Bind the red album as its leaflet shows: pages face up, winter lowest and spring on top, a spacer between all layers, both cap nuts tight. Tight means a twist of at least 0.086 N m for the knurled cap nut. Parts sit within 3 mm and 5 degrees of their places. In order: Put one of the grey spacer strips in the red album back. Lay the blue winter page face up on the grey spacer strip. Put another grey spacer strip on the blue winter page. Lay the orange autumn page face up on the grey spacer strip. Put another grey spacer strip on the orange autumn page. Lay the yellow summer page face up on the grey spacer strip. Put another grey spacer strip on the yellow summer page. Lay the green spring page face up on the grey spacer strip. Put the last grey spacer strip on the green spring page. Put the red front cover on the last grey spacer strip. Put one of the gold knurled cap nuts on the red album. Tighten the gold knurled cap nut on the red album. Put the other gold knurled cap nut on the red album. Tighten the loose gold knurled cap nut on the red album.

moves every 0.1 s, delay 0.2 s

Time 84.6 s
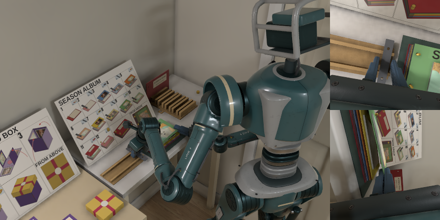C538 R508779572414502552493401493001e627758557 L467787538471593525566500575028e507744454

hold
hold
R500500500500500500512 L500500500500500501485
hold
hold
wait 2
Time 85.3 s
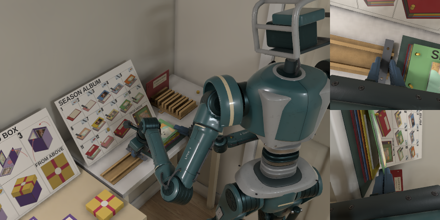C538 R508779572414502551493401492001e627758557 L467787538471592525566501575020e507744454

L500500500500499500492
R501500500 L500498500
R505500497 L500490500
R510500494 L501482501501501499500
R514499492 L509480509502501498500
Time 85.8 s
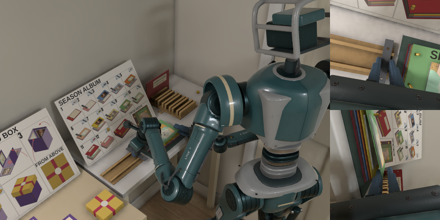C538 R508779572414502551493401492013e627758557 L467787538470592524565501576019e507745454

R515499491 L517483518503501497500
R513500492 L518490520503501497500
R511500493 L514497516503501497500
R506500496 L508500509
hold
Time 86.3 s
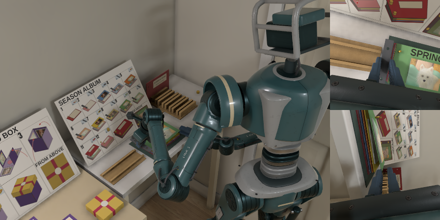C538 R515779568414503551493401493013e634761556 L473778544474592528566495575019e504746458

R500500500
hold
L500500501
L504501506500500501500
L507503511
L506504510501500501500
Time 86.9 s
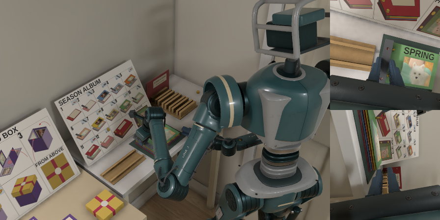C538 R517779567414502552493401492013e635761556 L475778546476592530566493574019e504746459

L503506505
L502507502
L501507501
L500508500
L500509499
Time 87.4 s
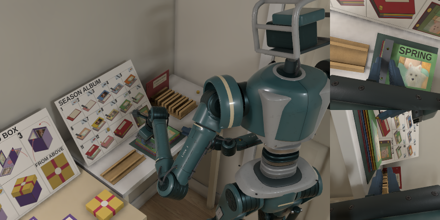C538 R517779567414502552493401492013e635761556 L477781550474592531567494574019e504748462

L500506500
L500502500
hold
hold
L500501500500500500510
L500501500500500500509
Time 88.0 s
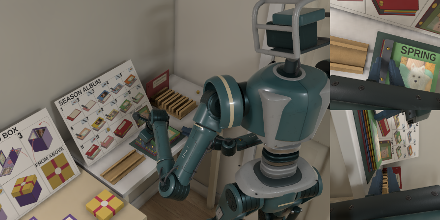C538 R517779567414502551493401492013e635761556 L478784550474592531567494574019e505749461

hold
L500500500
L500496500
L500490500
L501482503500502500494
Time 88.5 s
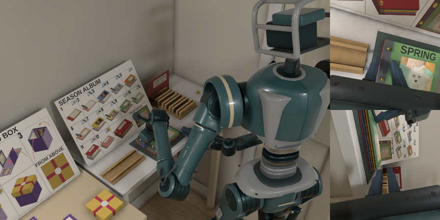C538 R517779567414502551493401492013e635761556 L478784550474592531567494574028e505749461

L503475508500505500500
L507472516500509501500
L511475525500514501500
L513477531500518501500
L514478533500519501500
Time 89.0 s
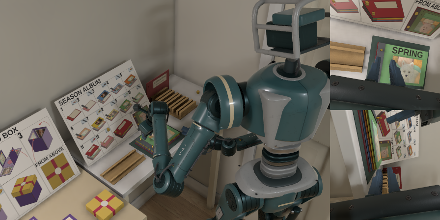C538 R517779567414502552493401492013e635761556 L479774554476591533572494569022e499747465

L514478532500519501500
L514478532500519500500
L513478533500519500500
L512480533501518501500e486493537
L511482534501518501500e490495537
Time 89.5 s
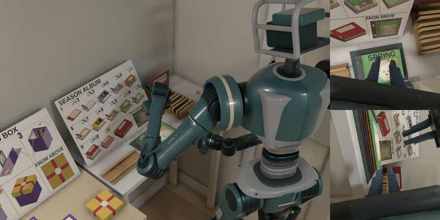C538 R517779567414502552493401492013e635761556 L487762571488591539591495540022e485742482

L511483536501519500500e493494539
R500500500 L508485538501519500500
L506489539501519501500
L503491540501519501500
L501493542501518501500
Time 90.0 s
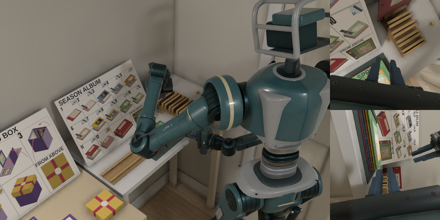C538 R517779567414502552493401492013e635761556 L492752591501591542600496506022e479738504

L500496544501518500500
L499498546501519500500e510491542
L498499546501519501500e512489543
L497499546501518501500e513485542
L497499546501518501500e515480543
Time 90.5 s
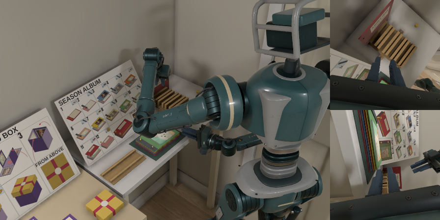C538 R517779567414502552493401492013e635761556 L493749614515591539596497471022e481733526

L497499545502518501500
L498500540502516501500
L498500531501513501500
L499500520501508501500
hold
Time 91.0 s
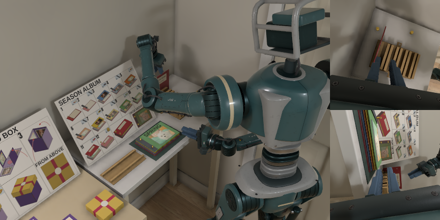C538 R517779567414502552493401492013e635761556 L491748638526591534580499440022e489721549

L500502502500500500500
hold
hold
L500500500
L500506502
